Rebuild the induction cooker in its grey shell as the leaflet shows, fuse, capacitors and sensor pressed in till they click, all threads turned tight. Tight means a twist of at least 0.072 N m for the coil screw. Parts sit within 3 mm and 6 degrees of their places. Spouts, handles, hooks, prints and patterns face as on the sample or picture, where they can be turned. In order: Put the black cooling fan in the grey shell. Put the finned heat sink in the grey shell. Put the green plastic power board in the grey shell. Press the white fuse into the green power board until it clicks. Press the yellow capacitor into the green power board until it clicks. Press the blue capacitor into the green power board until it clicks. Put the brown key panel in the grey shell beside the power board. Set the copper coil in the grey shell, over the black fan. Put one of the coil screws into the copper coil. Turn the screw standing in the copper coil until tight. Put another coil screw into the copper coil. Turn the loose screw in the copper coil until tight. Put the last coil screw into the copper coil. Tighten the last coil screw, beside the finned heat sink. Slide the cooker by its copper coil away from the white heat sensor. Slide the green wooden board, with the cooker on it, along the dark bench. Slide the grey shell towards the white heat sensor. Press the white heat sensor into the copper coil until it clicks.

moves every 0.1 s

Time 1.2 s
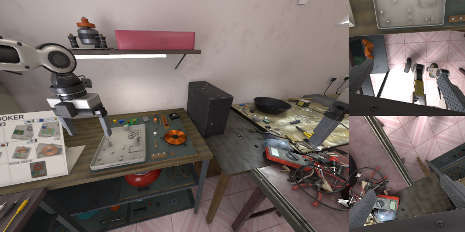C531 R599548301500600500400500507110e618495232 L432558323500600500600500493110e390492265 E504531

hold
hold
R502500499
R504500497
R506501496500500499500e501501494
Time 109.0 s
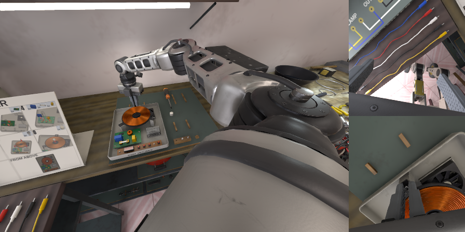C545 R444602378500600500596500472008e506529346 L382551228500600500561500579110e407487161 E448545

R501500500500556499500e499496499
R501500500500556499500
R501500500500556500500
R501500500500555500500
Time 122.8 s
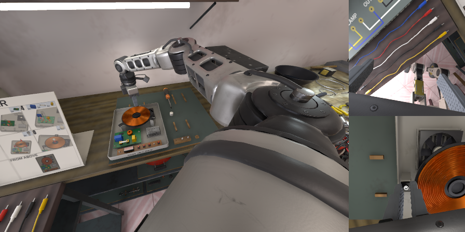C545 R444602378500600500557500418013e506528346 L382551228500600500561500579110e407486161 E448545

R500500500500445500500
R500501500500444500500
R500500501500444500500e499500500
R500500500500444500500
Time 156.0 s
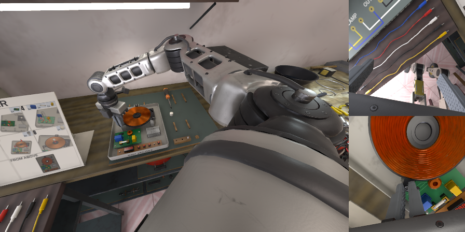C545 R434602342500600500593500462008e503526345 L382551228500600500561500579110e407486161 E448545

R500500500500551500500
R500500500500553500500
R500500500500553500500
R500500500500553499500e498497499
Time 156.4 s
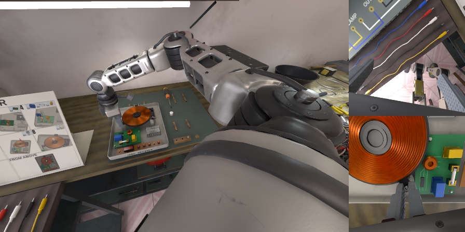C545 R434602342500600500539500408008e503524345 L382550228500600500561500579110e408486161 E448545

R500500500500554499500
R500500500500554500500
R500500499500553500500e499496499
R500499499500553500500
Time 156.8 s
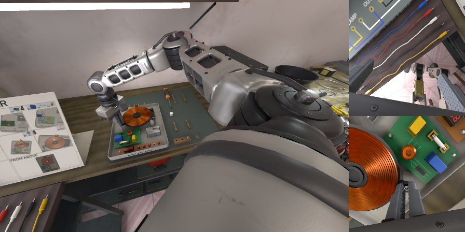C545 R434602342500600500460500409008e502523345 L382551228500600500561500579110e407486161 E448545

R500500499500553500500
R500500499500553500500e498495499
R500500499500553500500
R500500498499554500500
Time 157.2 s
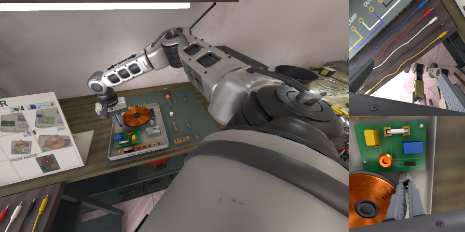C545 R434603342500600500406500466008e502522344 L382551228500600500561500579110e407486161 E448545

R500500498499554500500
R500500498500554500500e498496499
R499500498500554500500
R499499498499553500500e497494498
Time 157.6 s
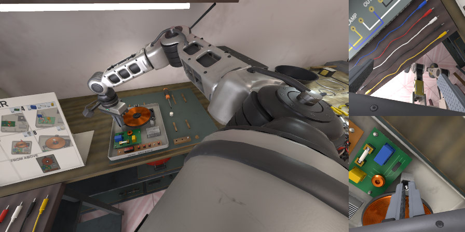C545 R435603342500600501407500536008e501521344 L382551228500600500561500579110e407486161 E448545

R499500498499553500500
R499500498500550500505
R499500499500531500500
R499499500500507500500
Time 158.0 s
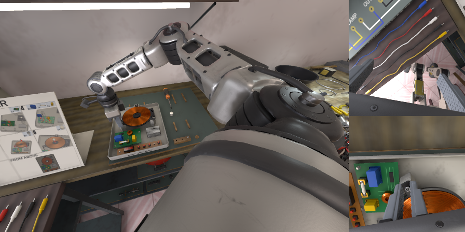C545 R434602342500600500457500591013e501519344 L382551228500600500561500579110e407486161 E448545

R500498500499479500500e500499500
R500497500499457500500
R500498501500448500500
R501500501500447500500e502503501
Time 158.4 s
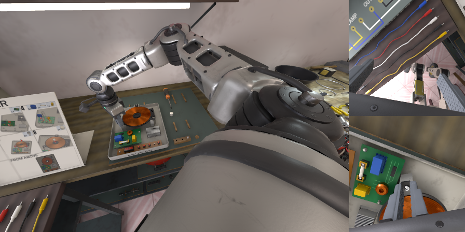C545 R434602342500600500424500565013e501520344 L382551228500600500561500579110e407486161 E448545

R500500500500447500500
R500500499500447501500
R500500500500447500500e502503501
R500500500500447500500
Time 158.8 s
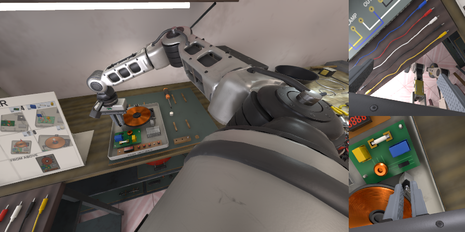C545 R434602342500600500402500481013e502522344 L382551228500600500561500579110e407486161 E448545

R499500500500446500500
R500501500500446500500e500502500
R500500500500447500500
R500499500500447500500
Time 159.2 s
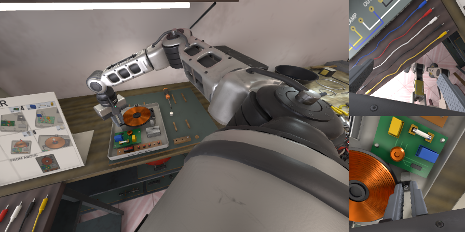C545 R434601342500600500447500415013e502523345 L382551228500600500561500579110e407486161 E448545

R501500500500447500500e502503501
R500501500500447500500
R500500500500446500500e500500500
R500500501500447500500
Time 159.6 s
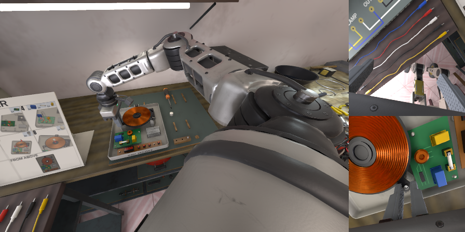C545 R434602342500600500525500403013e503524345 L382551228500600500561500579110e407486161 E448545

R500499500500447501500
R500500500500447500500e500502500
R500502500500446500500
R499503500500450500500
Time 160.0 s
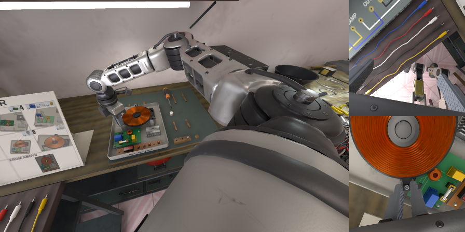C545 R434601342500600500587500451013e503525345 L382550228500600500561500579110e407486161 E448545

R500502500500469500500
hold
hold
hold
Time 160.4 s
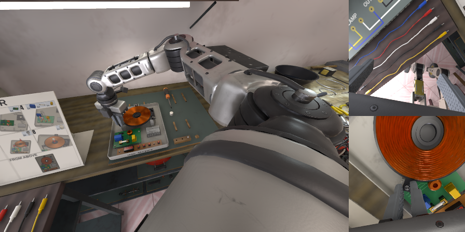C545 R434602342500600500597500476013e503526345 L382550228500600500561500579110e407486161 E448545

R500500500500500500497
hold
R500500500500500500497
hold
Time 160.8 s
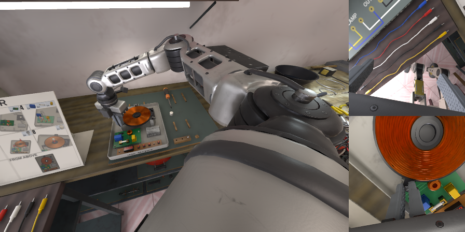C545 R434602342500600500597500476008e503526345 L382550228500600500561500579110e407486161 E448545

hold
hold
R500500500500512500500e500497500
R500500500500534500500 Le499499499
R500500500500548500500e498495499
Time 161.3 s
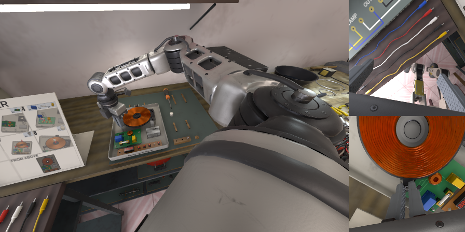C545 R434602342500600500584500446008e503526345 L382551228500600500561500579110e407486161 E448545

R500500500500552500500
R500500500500553500500
R500500500500554500500
R500500500500554500500e498495499
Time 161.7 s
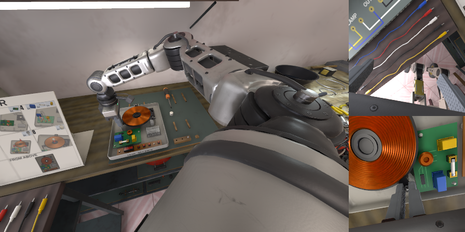C545 R434602342500600500519500402008e503524345 L382550228500600500561500579110e407486161 E448545

R500500500500553500500
R500500499500553500500
R500500499500554500500
R500500499500554499500e498497499
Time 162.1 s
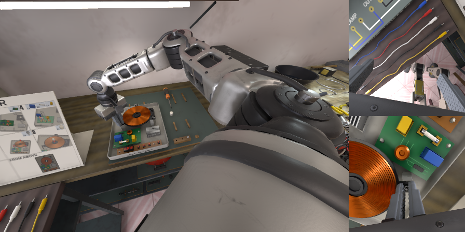C545 R434602342500600500442500419008e502523345 L382550228500600500561500579110e407486161 E448545

R500500499499553499500
R500500499500553500500e499495499
R500500498500553500500
R500500498500553500500
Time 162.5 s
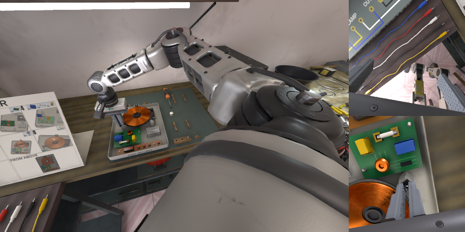C545 R434602342500600500401500485008e502522344 L382551228500600500561500579110e407486161 E448545

R500500498499553500500e498496499
R499500498499554500500
R499500498500554500500
R499500498500554500500e499496499
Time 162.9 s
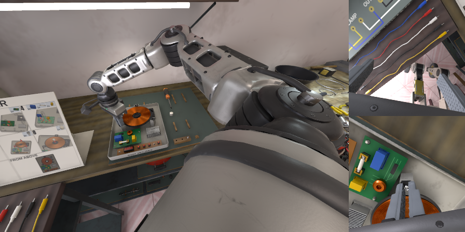C545 R435602342500600500422500562008e501521344 L382551228500600500561500579110e407486161 E448545

R499500498500553500500
R499500498500541500505
R498500499499520500500
hold
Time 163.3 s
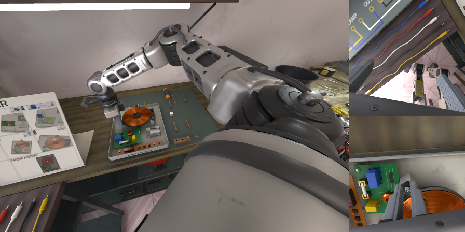C545 R434603342500600500459501591013e501520344 L382551228500600500561500579110e407487161 E448545

R500500500
R501499500500488501500e500497500
R500497500500466501500
R500497500500451500500
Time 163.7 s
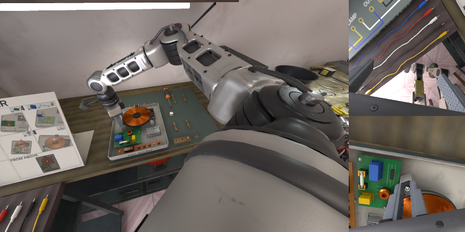C545 R434602342500600499431500573013e501520344 L382551228500600500561500579110e407487161 E448545

R501499501501447500500e502502501
R500500501500447500500
R500499500500447500500
R500500500500447500500e501504501
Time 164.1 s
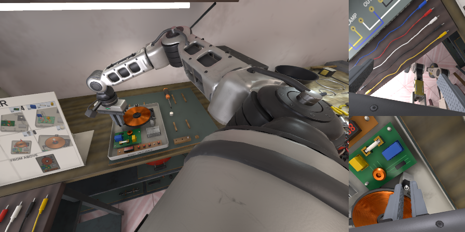C545 R434601342500600500401500511013e502521344 L382551228500600500561500579110e407486161 E448545

R500500500500447500500
R500500500500447500500e500501500
R500501500500446500500
R500500500500446500500
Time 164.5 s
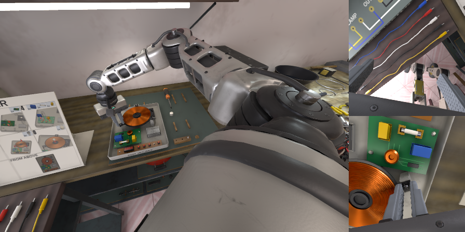C545 R434602342500600500431500428013e502522345 L382551228500600500561500579110e407486161 E448545

R500500500500447500500e502503501
R500500500500447501500
R500500500500447500500e501500500
R500500500500447500500
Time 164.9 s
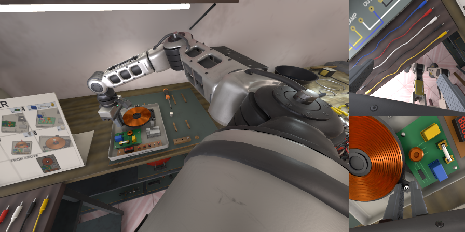C545 R435602342500600500494500400013e503524345 L382552227500600500561500579110e407487161 E448545

R499499500500446500500
R500500500500446500500e499502500
R500501500500447500500
R500501500500447500500
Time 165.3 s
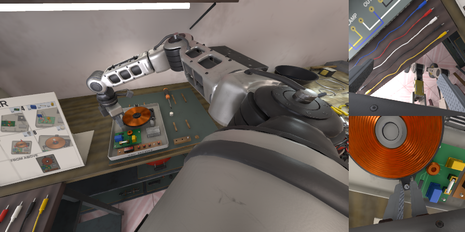C545 R434602342500600500575500434013e503525345 L382551228500600500561500579110e407487161 E448545

R501503500500447500500e499503500
R500503500500459500500
R499501500500480500500
hold
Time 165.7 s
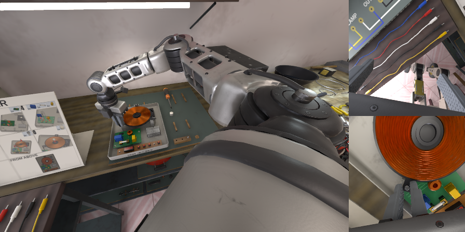C545 R434602342500600500597500477013e503526345 L382551228500600500561500579110e407486161 E448545

hold
R500500500500500500497
hold
R500500500500500501497
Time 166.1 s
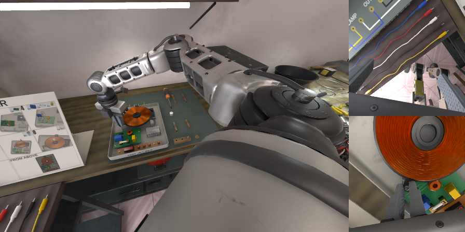C545 R434602342500600500597500477008e503526345 L382551228500600500561500579110e407486161 E448545

hold
R500500500500504500500
R500500500500523500500
R500500500500543500500e500497500
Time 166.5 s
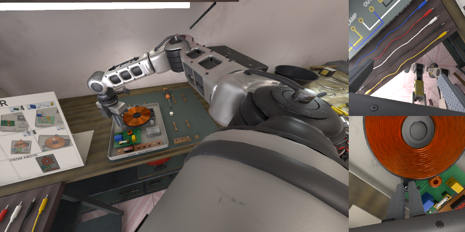C545 R434602342500600500593500463008e503526345 L382551228500600500561500579110e407486161 E448545

R500500500500551500500 Le499500500
R500500500500553500500e497496499
R500500500500554499500
R500500500500553499500
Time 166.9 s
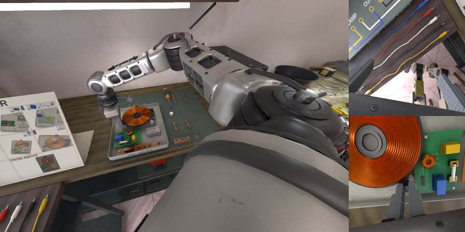C545 R434602342500600500529500404008e503525345 L382551228500600500561500579110e407487161 E448545

R500500500500553500500
R500500500500554500500e498496499
R500500499500554500500
R500500499500553500500
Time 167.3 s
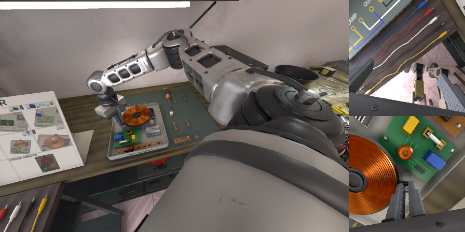C545 R434602342500600500450500413008e502523345 L382550228500600500561500579110e407487161 E448545

R500500499499553500500e500498500
R500500499500553500500
R500500499500553500500e497496499
R500500499500553500500
